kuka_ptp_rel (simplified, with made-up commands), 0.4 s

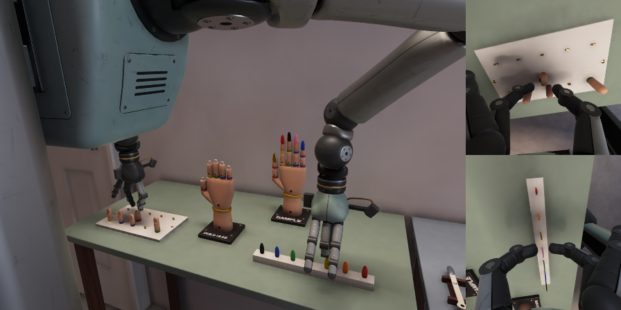R joints 84 59 -125 114 -57 -14 -38, 360 -320 68, -9 0 -100, -100 1 9, 16, tips 0 -18 129, 23 103 129, 0 16 131, -23 103 129. L joints 86 53 -125 113 -55 -16 -140, 399 287 72, 0 0 -100, -28 -96 0, 29, tips 0 24 145, 23 -103 129, 0 -23 147, -23 -103 129. Torso joints 844. Base. Camera -251 -394 473, 86 43 -27, 43 -90 -5

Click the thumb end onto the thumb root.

R: GRIP(15.4)
L: PTP_REL {A1 -4.50, A2 -1.72, A3 0.05, A4 -3.97, A5 3.56, A6 -1.69, A7 2.81}
L: GRIP(20.8)
L: SET_thumb({thumb_x 0.0, thumb_y -5.5, thumb_z 0.1})
L: SET_middle({middle_x 0.0, middle_y 5.8, middle_z 0.8})
